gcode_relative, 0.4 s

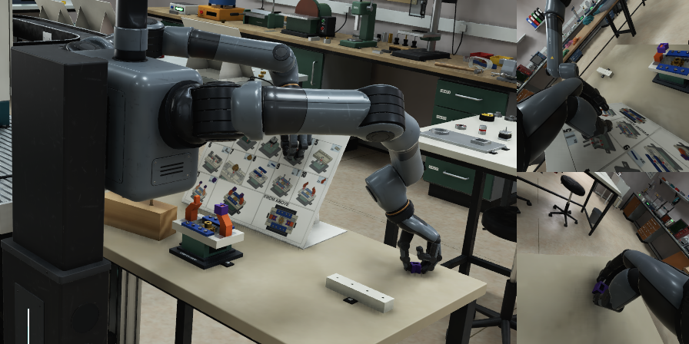R 626 -356 18, 0 0 -100, 73 -69 0, 20, tips 16 27 124, 25 63 125, 6 63 125, -13 40 66. L 560 5 208, 0 0 -100, 34 94 0, 19, tips 17 -29 123, 25 -64 125, 6 -64 125, -13 -41 67. Base. Camera -892 -1221 734, 71 64 -29, 69 -72 8

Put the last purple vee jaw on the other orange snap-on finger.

T1 G91 G1 X0.0 Y0.0 Z0.0 A0.0 B0.0 C0.0 S3.2
T1 M100 (thumb) 1.8 8.6 -2.7
T1 M100 (index) -0.3 0.2 -0.5
T1 M100 (middle) 0.0 -2.2 -1.8
T1 M100 (ring) 0.1 0.0 -3.1
T2 G91 G1 X0.0 Y0.0 Z0.0 A0.0 B0.0 C0.0 S18.9
